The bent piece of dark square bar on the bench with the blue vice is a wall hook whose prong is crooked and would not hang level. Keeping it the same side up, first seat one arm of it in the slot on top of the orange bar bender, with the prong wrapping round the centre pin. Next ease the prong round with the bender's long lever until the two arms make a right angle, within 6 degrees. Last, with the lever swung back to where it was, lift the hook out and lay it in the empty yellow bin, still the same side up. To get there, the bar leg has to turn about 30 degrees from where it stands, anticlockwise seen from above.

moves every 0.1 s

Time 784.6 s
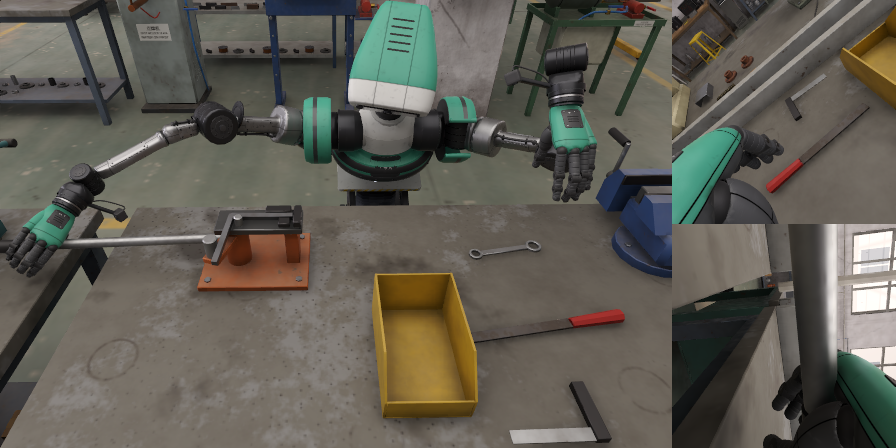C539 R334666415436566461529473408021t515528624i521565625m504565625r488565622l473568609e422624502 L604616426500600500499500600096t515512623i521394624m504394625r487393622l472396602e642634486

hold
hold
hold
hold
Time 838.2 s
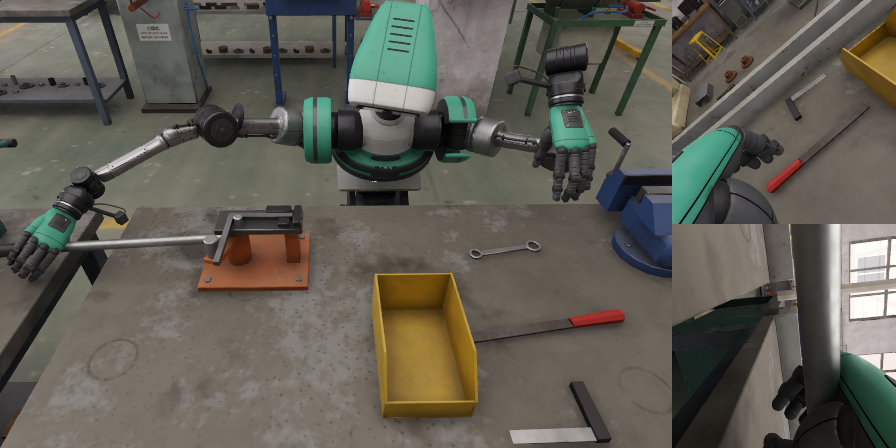C539 R336666411438566458532472409020t515530624i521565625m504565625r488565622l473568609e422625501 L604616427500600500499500600096t515512623i521394624m504394625r487393622l472396602e642634486

hold
hold
hold
hold
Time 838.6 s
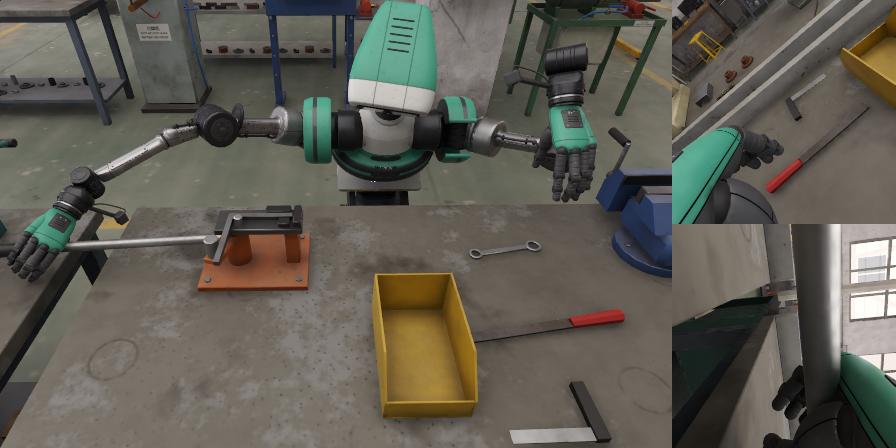C539 R336666411438566458532472409021t515529624i521565625m504565625r488565622l473568609e422625501 L604616426500600500499500600096t515512623i521394624m504394625r487393622l472396602e642634486

hold
hold
Rt500508500
hold
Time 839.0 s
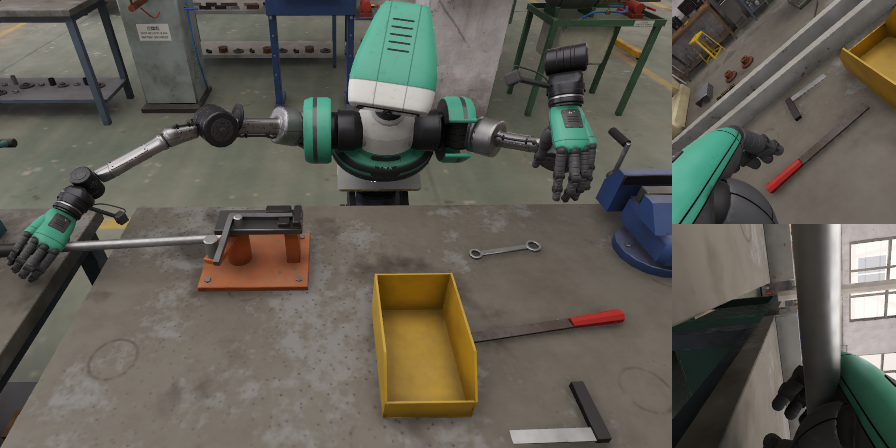C539 R336666411438566458532472409021t515528624i521565625m504565625r488565622l473568609e422625501 L604616426500600500499500600096t515512623i521394624m504394625r487393622l472396602e642634486

hold
R509500482
Rt500511498
Rt500512498
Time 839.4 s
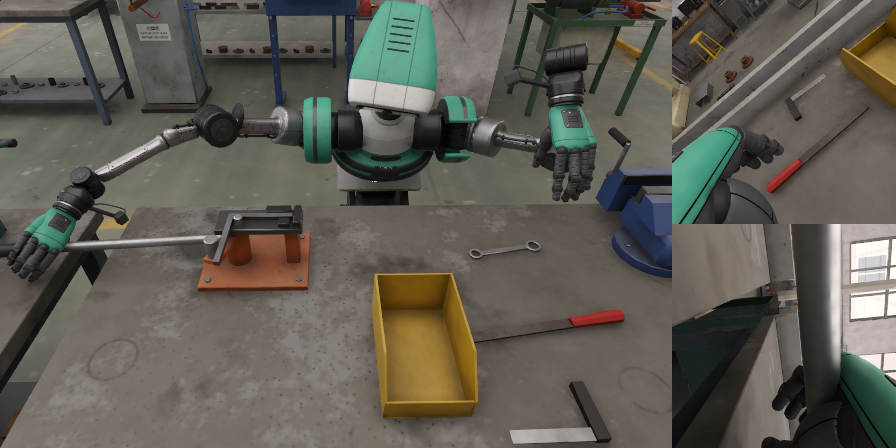C539 R336666411438566458532472409023t515527625i521565625m504565625r488565622l473568609e422625501 L604616427500600500499500600096t515512623i521394624m504394625r487393622l472396602e642634486

hold
hold
Rt500511498
hold
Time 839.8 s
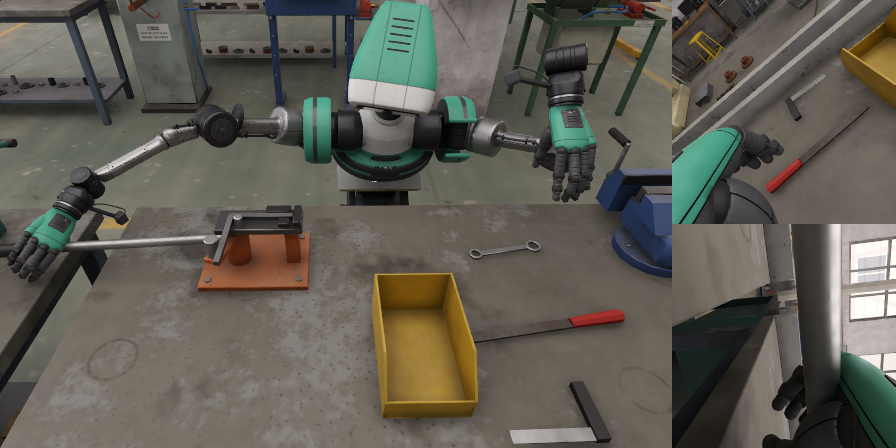C539 R336666411438566458532472409021t515529625i521565625m504565625r488565622l473568609e422625501 L604616426500600500499500600096t515512623i521394624m504394625r487393622l472396602e642634486

hold
hold
Rt499509499
hold
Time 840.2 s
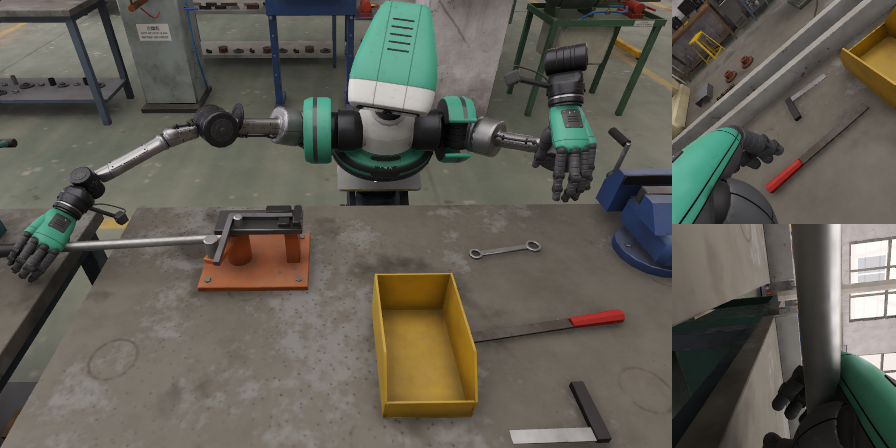C539 R336666411438566458532472409020t516530624i521565625m504565625r488565622l473568609e422625501 L604616426500600500499500600096t515512623i521394624m504394625r487393622l472396602e642634486

hold
hold
hold
R509500482505504503500
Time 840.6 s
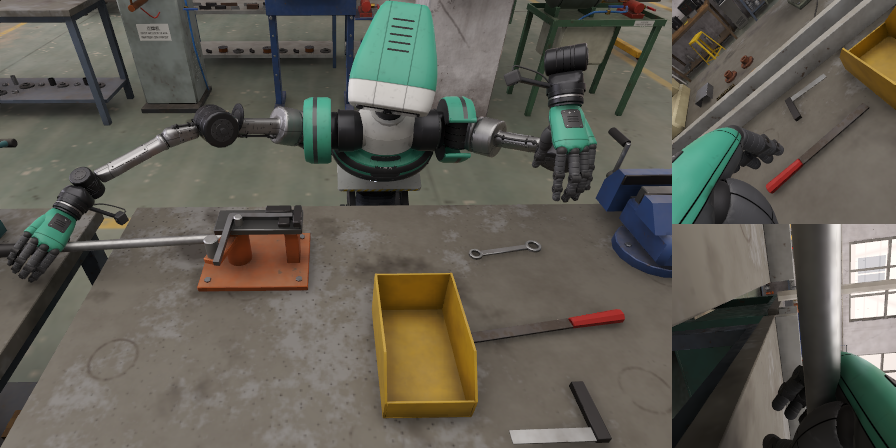C539 R336666411438566458532472409021t515529625i521565625m504565625r488565622l473568609e422625501 L604616426500600500499500600096t515512623i521394624m504394625r487393622l472396602e642634486

hold
hold
hold
hold
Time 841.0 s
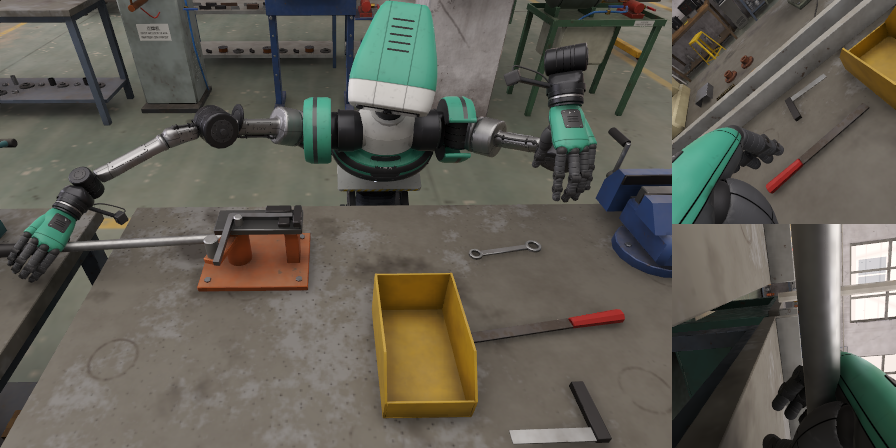C539 R336666411438566457532472410021t515529625i521565625m504565625r488565622l473568609e422625501 L604616426500600500499500600096t515512623i521394624m504394625r487393622l472396602e642634486

hold
hold
hold
hold
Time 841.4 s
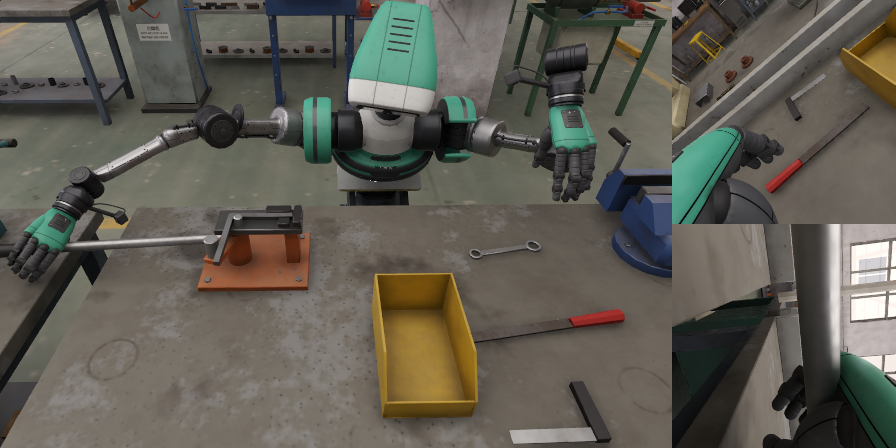C539 R336666411438566458532472410021t515529625i521565625m504565625r488565622l473568609e422625501 L604616426500600500499500600096t515512623i521394624m504394625r487393622l472396602e642634486

hold
hold
hold
hold
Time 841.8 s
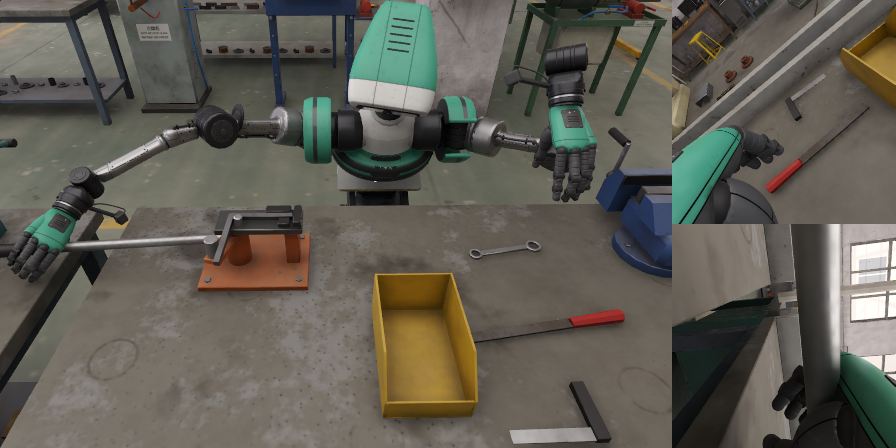C539 R336666411438566458532472410021t515529625i521565625m504565625r488565622l473568609e422626501 L604616426500600500499500600096t515512623i521394624m504394625r487393622l472396602e642634486

hold
Rt499510498
hold
hold
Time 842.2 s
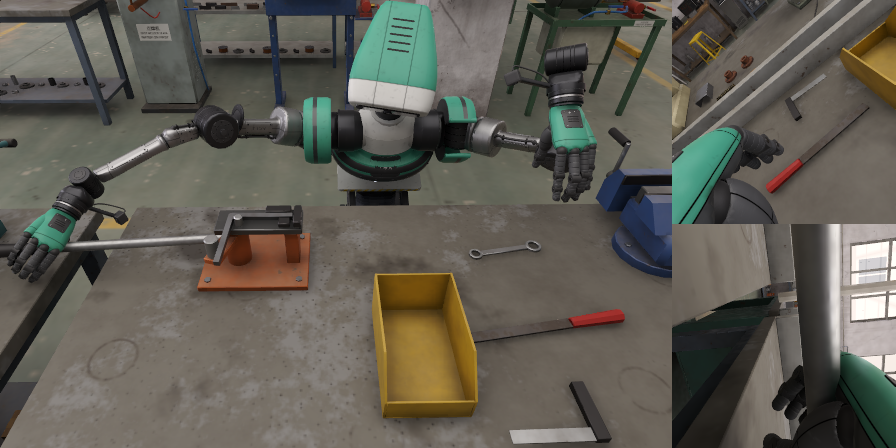C539 R336666411438566458532472410020t515529624i521565625m504565625r488565622l473568609e422626501 L604616426500600500499500600096t515512623i521394624m504394625r487393622l472396602e642634486

hold
hold
R509500482
hold
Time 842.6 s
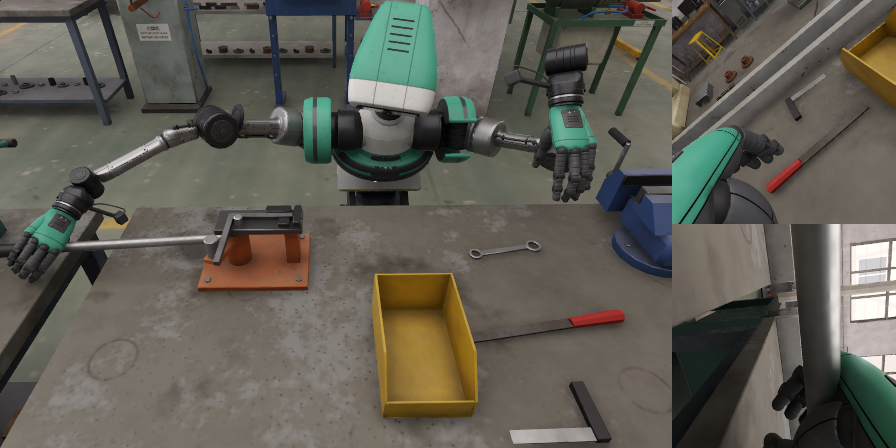C539 R336666411438566457532472410020t515530624i521565625m504565625r488565622l473568609e422626501 L604616426500600500499500600096t515512623i521394624m504394625r487393622l472396602e642634486

Rt499508499
hold
hold
hold
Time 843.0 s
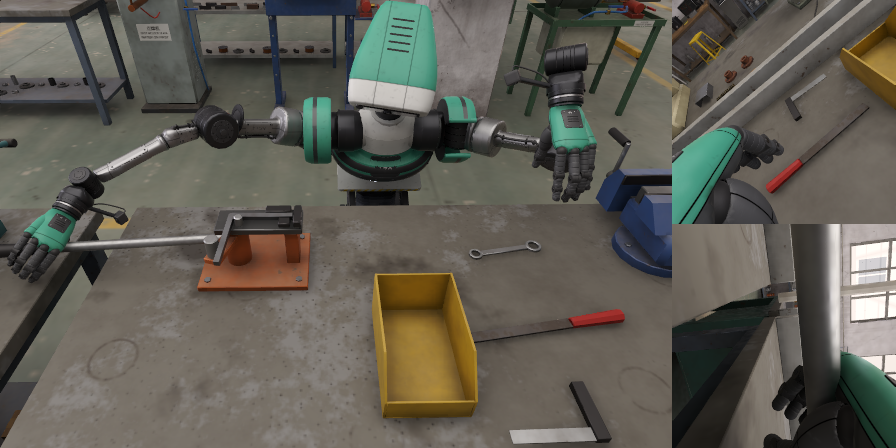C539 R336666411438566457532472410021t515529624i521565625m504565625r488565622l473568609e422626500 L604616426500600500499500600096t515512623i521394624m504394625r487393622l472396602e642634486

Rt500509499
hold
hold
Rt500509499
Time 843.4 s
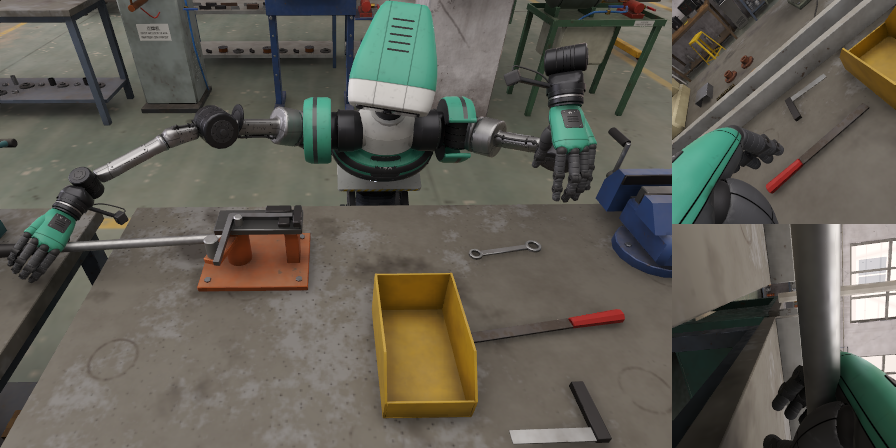C539 R336666411438566457532472410022t515528624i521565625m504565625r488565622l473568609e422626500 L604616426500600500499500600096t515512623i521394624m504394625r487393622l472396602e642634486

hold
hold
hold
Rt501510499
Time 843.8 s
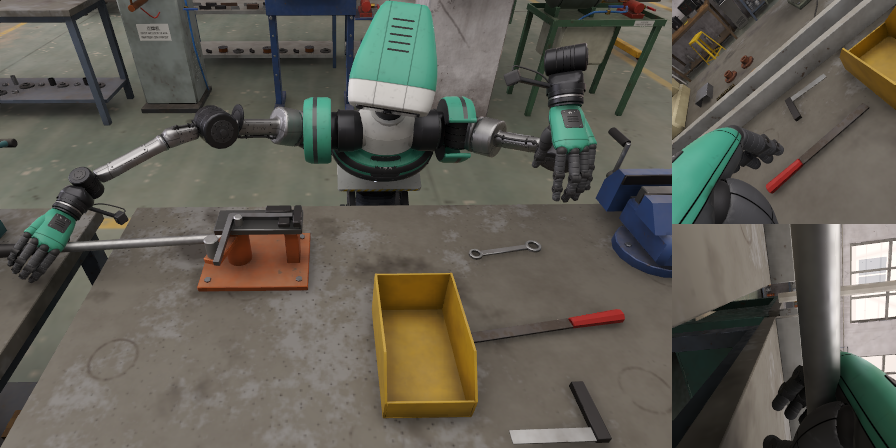C539 R336666411438566457532472410022t515528625i521565625m504565625r488565622l473568609e422626500 L604616426500600500499500600096t515512623i521394624m504394625r487393622l472396602e642634486

hold
R509500482
hold
Rt500511498
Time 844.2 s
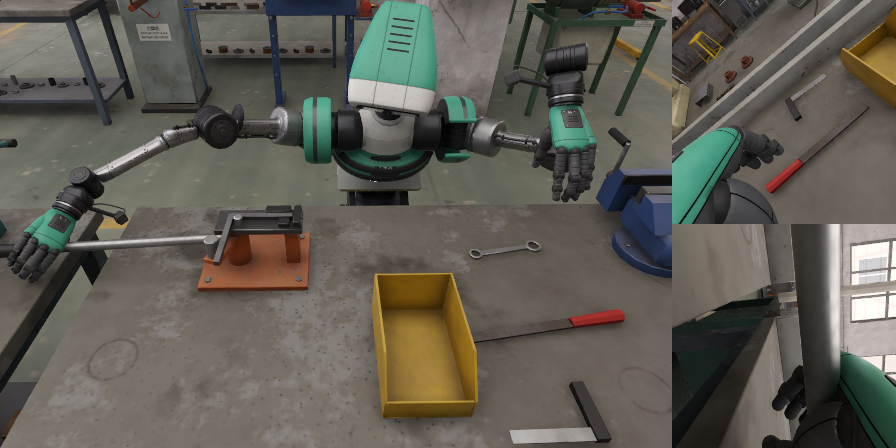C539 R336666411438566457532472410022t515527625i521565625m504565625r488565622l473568609e422626500 L604616426500600500499500600096t515512623i521394624m504394625r487393622l472396602e642634486

hold
Rt500511498
hold
Rt500510499
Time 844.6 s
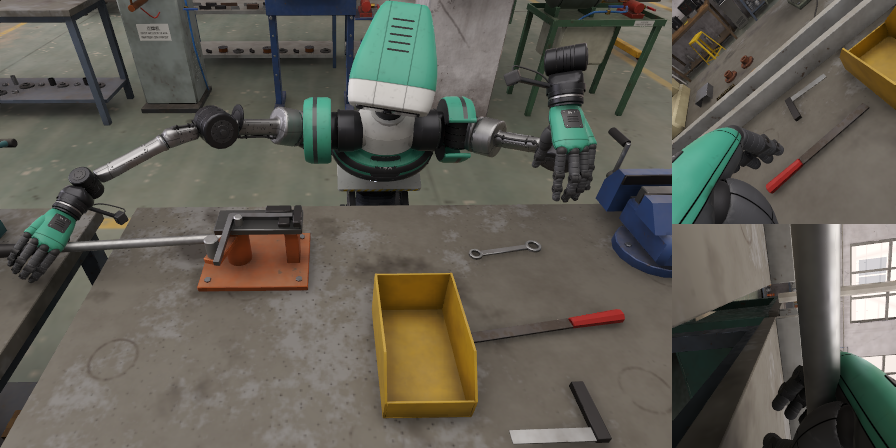C539 R336666411438566457533472410020t515529624i521565625m504565625r488565622l473568609e422626500 L604616426500600500499500600096t515512623i521394624m504394625r487393622l472396602e642634486

hold
hold
hold
R509500481
